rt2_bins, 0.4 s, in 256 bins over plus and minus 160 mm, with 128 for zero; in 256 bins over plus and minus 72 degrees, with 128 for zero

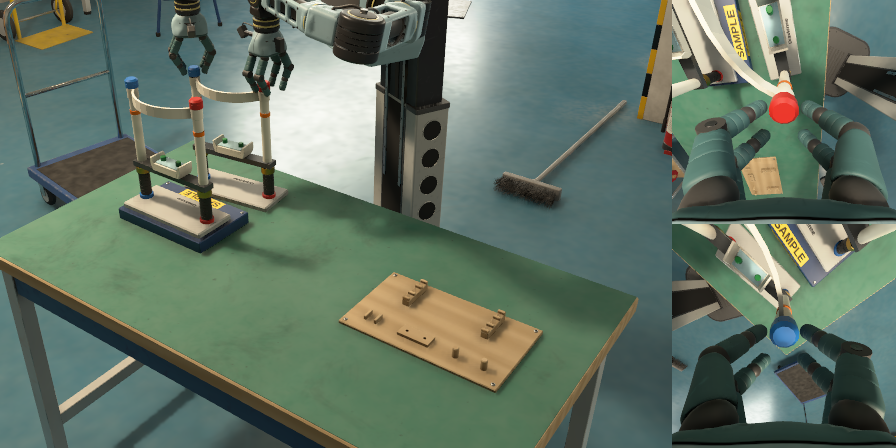R 471 -96 1055, 0 0 -100, 97 -26 0, 33, tips 19 -25 131, 19 25 131, -19 24 131, -19 -24 131. L 359 105 1055, 0 1 -100, -94 -34 -1, 34, tips 19 25 131, 19 -25 131, -19 -24 130, -19 24 131. Base. Camera 1074 1761 1787, -40 -75 -52, -88 47 0

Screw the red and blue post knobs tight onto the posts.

0 139 132 128 129 128 210 178 128 128 128 128 128 128 128 128 128 128 128 128 121 118 128 128 128 211 177 128 128 128 128 128 128 128 128 128 128 128 128 128 128 128
